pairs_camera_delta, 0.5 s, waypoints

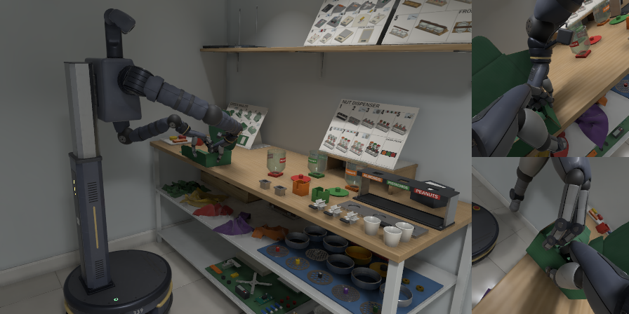R -92 24 1977, -2 97 26, -73 -19 65, 3, tips 18 56 120, 20 76 126, 4 72 124, -13 68 121, -27 77 109. L -171 -25 1916, 22 95 21, -90 28 -33, 75, tips 15 -1 125, 21 -92 126, 4 -92 125, -12 -92 122, -27 -94 108. Base. Camera 1354, 2 -96 -26

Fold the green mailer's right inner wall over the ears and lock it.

R: position x=-19 y=-3 z=+7 rotation rx=+0.1 ry=-3.8 rz=-1.1 grip=-3 thumb thumb_x=+1 thumb_y=+27 thumb_z=-19 index index_x=+1 index_y=-21 index_z=-5 middle middle_x=+0 middle_y=-7 middle_z=-2 ring ring_x=+0 ring_y=+1 ring_z=+1 little little_x=+0 little_y=-3 little_z=+0 | L: position x=-16 y=-1 z=+3 rotation rx=+0.0 ry=-3.6 rz=-1.0 grip=+1 thumb thumb_x=+0 thumb_y=+0 thumb_z=+0 index index_x=+0 index_y=+1 index_z=+0 middle middle_x=+0 middle_y=+0 middle_z=+0 ring ring_x=+0 ring_y=+0 ring_z=+0 little little_x=+0 little_y=+0 little_z=+0 | base forward=+0 left=+0 turn_left=+0.0
